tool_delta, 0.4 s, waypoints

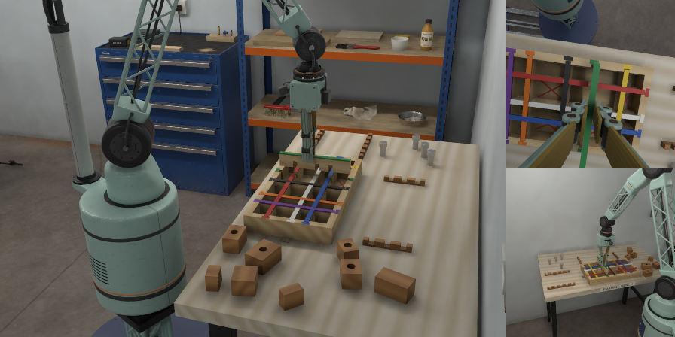R 140 724 1581, 0 100 1, 34 -1 94, 11. Base. Camera 1682, -2 44 90, 100 4 0

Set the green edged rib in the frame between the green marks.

R502496508502500500489 B500500500
